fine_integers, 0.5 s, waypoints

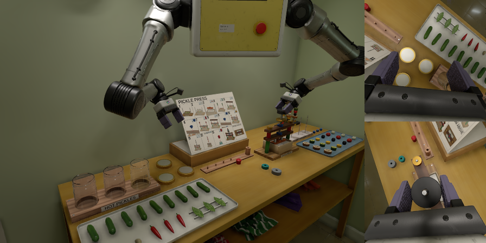R 347 -404 262, -19 68 -71, 96 28 0, 54. L 92 214 279, -35 -50 -79, -83 55 2, 94. Base. Camera -874 232 594, 95 -5 -31, -5 -100 0
34708,-40372,26234,-14710,-19528,-6119,5438,9249,21398,27942,12037,-22152,3886,9400,0,0,0

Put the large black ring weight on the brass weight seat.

34750,-40329,22901,-14733,-19535,-6110,4475,9264,21388,27946,12036,-22151,3891,9400,-12,6,0
